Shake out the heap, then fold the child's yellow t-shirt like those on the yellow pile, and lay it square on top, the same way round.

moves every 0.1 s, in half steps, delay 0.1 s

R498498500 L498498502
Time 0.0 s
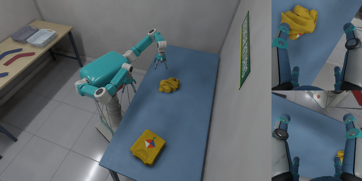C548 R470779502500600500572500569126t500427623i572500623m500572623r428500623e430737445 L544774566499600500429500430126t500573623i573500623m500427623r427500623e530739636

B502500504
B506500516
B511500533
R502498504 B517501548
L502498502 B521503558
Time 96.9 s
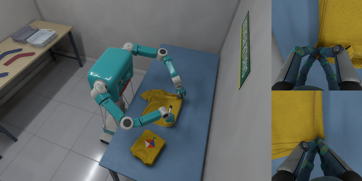C548 R562830447546587518536501407000t500498623i506500628m500510629r495500628e468781415 L595829510538591485414529459005t500510619i506500619m500491619r493500619e546759583

R524522488498504494500 L526524488496500492500
R524522490498504494500 L524524490496500492500
R524518492500504494500 L522522490496500494500
R520518492500504494500 L522520490498500494500
R518518492500504494500 L522520490498500494500
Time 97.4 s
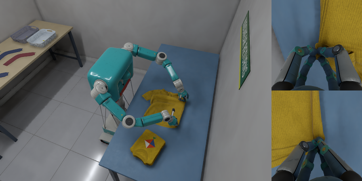C548 R569837444551584517532499405000t500498623i506500628m500510629r495500628e471784420 L602836507544588482416533458005t500509619i506500619m500491619r493500619e544765577

R518516492500504496500 L520518492498500494500
R510508496 L512510496
hold
R498498500
hold
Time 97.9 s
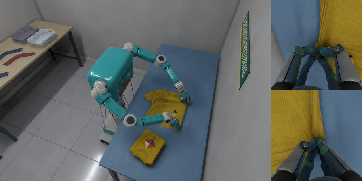C548 R572840443554583516530498405000t500498623i506500628m500510629r495500628e473785424 L606840506546587481417535458005t500509619i506500619m500491619r493500619e542768572

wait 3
Rt500526477i453500457m500448455r547500457 Lt500482487i474500477m500527478r527500476
Rt500507492i471500478m500467476r528500478 Lt500496496i490500492m500511492r511500491
Rt500484499i497500492m500492490r503500492 Lt500512503i513500503m500489503r488500502
Rt500477501i522500496m500518495r477500496 Lt500518504i522500504m500480504r479500503
Rt500481501i527500495m500523493r473500495 Lt500519504i524500505m500478505r477500504
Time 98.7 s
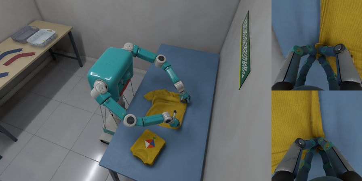C548 R572840443554583516530498405005t500492621i507500625m500511627r493500625e473785424 L606840506546587481417535458015t500516620i511500619m500487620r488500620e542768572

Rt500485501i527500496m500522494r473500496 Lt500510502i514500503m500486503r486500503
Ri512500499m500510499r489500499 Li505500501m500495501r495500501
Ri502500501m500502501r498500501 Lt500499500
Ri498500502m500498502r502500502 Lt500499500m500501500
hold
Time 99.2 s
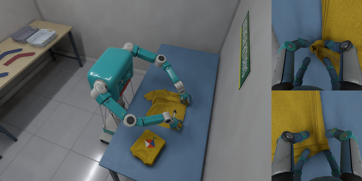C548 R572840443554583515530498405045t500472623i531500622m500530622r470500622e473785424 L606840506546587481417536458045t500529623i529500623m500471623r471500623e542768572

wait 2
Ri499500500
R498496500 L498494500
R496488498 L496486502500500502500
R494480498 L492476504
R494476498498500502500 L490468504502500504500
R492474498e500482486 L490466506
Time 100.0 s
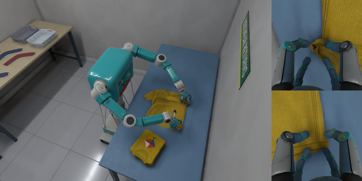C548 R572838443554583515530498405043t500472623i528500623m500528623r471500623e472785422 L605838506545587481416535458044t500529623i529500623m500472623r471500623e543767574

R490472498498500502500 L488464504502500504500
R488470498 L486464506502498506500
R486468500500500504500 L482464508502498508500
R484466498498502504500 L478466510504500508500
R482468500498500504500 L472472512504500508500
